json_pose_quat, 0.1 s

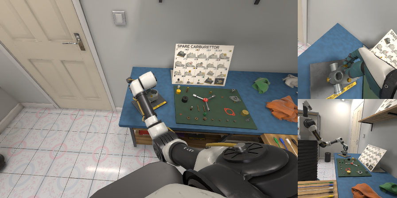R 587 -278 105, 4 -1 -100, 85 -52 4, 5, tips 15 36 124, 23 57 126, 6 56 125, -10 42 57, -22 41 51. Base. Head -26 49. Camera 69 -36 694, 58 -28 -76, -43 -90 0
{"arm": {"position": [0.587, -0.278, 0.105], "rotation": [0.016, 0.871, 0.490, 0.015], "gripper": 0.005, "thumb": [0.015, 0.036, 0.124], "index": [0.023, 0.057, 0.126], "middle": [0.006, 0.056, 0.125], "ring": [-0.010, 0.042, 0.057], "little": [-0.022, 0.041, 0.051]}, "base": [0.000, 0.000, 0.000], "head": [-0.448, 0.851]}

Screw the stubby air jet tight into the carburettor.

{"arm": {"rotation": [0.021, 0.959, 0.282, 0.008], "gripper": 0.000, "thumb": [0.016, 0.048, 0.120], "index": [0.022, 0.050, 0.123], "middle": [0.006, 0.050, 0.122], "ring": [-0.011, 0.042, 0.056], "little": [-0.022, 0.042, 0.051]}, "head": [-0.446, 0.851]}
